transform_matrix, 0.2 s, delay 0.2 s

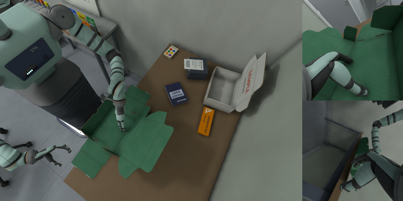R 413 -280 779, 91 8 -41, -3 99 11, 60, tips 12 3 105, 18 76 105, 3 76 105. L 541 17 794, -6 -12 -99, -74 68 -4, 81, tips 13 8 103, 18 -86 105, 3 -89 105. Base. Camera 806 -107 1574, -22 37 -90, 85 53 1
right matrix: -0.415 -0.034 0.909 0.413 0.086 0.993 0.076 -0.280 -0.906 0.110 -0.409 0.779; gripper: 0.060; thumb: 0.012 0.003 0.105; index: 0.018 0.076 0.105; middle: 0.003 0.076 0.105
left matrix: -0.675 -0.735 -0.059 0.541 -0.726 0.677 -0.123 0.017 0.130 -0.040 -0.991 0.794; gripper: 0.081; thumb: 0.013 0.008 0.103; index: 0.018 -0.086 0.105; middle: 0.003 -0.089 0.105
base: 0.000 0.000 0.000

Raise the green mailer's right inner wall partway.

right matrix: -0.381 -0.042 0.924 0.455 0.075 0.994 0.076 -0.281 -0.922 0.098 -0.376 0.750
left matrix: -0.675 -0.735 -0.066 0.540 -0.725 0.677 -0.126 0.017 0.137 -0.037 -0.990 0.785; gripper: 0.068; thumb: 0.014 0.005 0.103; index: 0.018 -0.087 0.104; middle: 0.004 -0.084 0.106
